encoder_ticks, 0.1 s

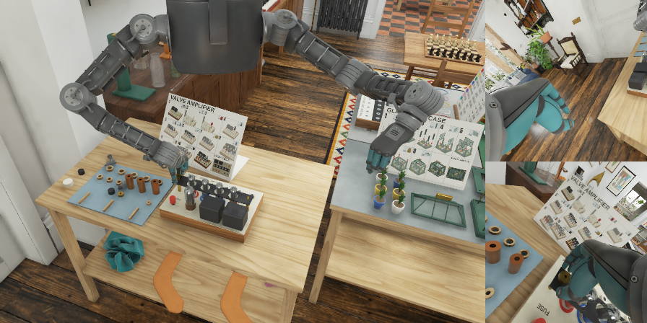R joints 36 53 -82 111 84 -76 -105, 233 -185 958, 0 -1 -100, -93 38 0, 40, tips 14 19 124, 23 75 126, 6 75 126, -10 41 64. L joints 61 42 -30 61 84 -89 -54, 652 371 1289, 2 -5 -100, -49 87 -5, 4, tips 15 -33 124, 16 -61 125, 7 -43 74, -10 -40 66. Torso joints 597. Base. Camera 1348 -143 1936, -76 15 -63, 17 98 3
2460,2650,1114,3309,3003,1178,851,40,14,19,124,23,75,126,6,75,126,-10,41,64,2747,2525,1709,2738,3004,1037,1429,4,15,-33,124,16,-61,125,7,-43,74,-10,-40,66,597,0,0,2048

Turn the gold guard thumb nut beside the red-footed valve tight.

2456,2650,1112,3316,2998,1182,858,40,15,19,124,23,75,126,6,75,126,-10,41,66,2746,2525,1709,2738,3004,1037,1430,5,15,-33,124,15,-60,125,7,-43,74,-10,-40,66,597,0,0,2048
